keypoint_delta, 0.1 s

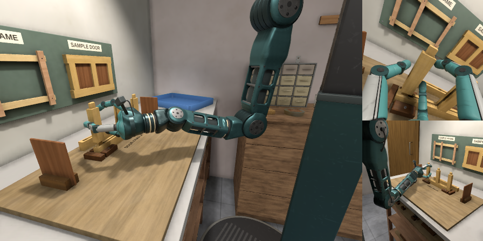R -263 166 495, -97 -1 25, 25 0 97, 58, tips 0 -38 153, 32 19 153, -32 19 153. Base. Camera 1118, 0 32 95, 100 1 0

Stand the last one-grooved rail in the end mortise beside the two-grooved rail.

R500492500499500496501500504t500500500i500500500m500500500 B500500500
